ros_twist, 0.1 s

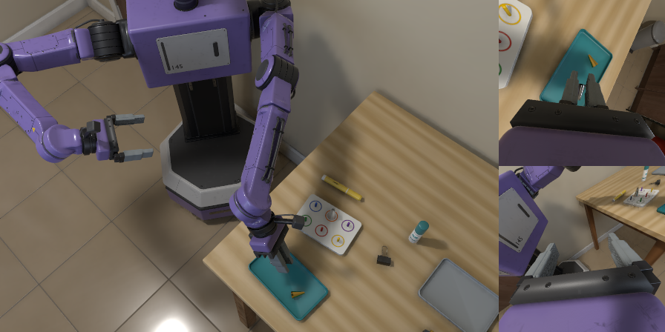R 396 -165 979, -16 93 -34, 99 13 -10, 94. L 761 132 866, 48 29 -83, 78 -57 26, 18. Camera 1095 25 1963, -49 6 -87, 17 98 -3

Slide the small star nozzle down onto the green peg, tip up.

right_twist: {linear: {x: 0.128, y: 0.137, z: 0.017}, angular: {x: -0.30, y: -0.21, z: -0.02}}
right_gripper: {position: 0.094}
left_twist: {linear: {x: -0.046, y: 0.005, z: 0.048}, angular: {x: -0.92, y: 0.21, z: 0.00}}
left_gripper: {position: 0.013}
